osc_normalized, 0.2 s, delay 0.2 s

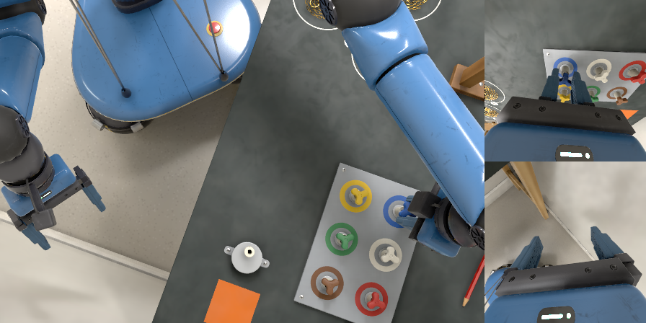R 490 -277 804, 52 -8 -85, 20 -96 21, 94. L 714 225 852, -11 -8 -99, 59 -81 0, 26. Camera 606 -24 1608, -10 6 -99, 43 90 1

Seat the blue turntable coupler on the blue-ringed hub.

[0.000, 0.000, 0.000, 0.000, 0.000, 0.000, -1.00, 0.000, 0.000, 0.000, 0.000, 0.000, 0.000, 0.65]
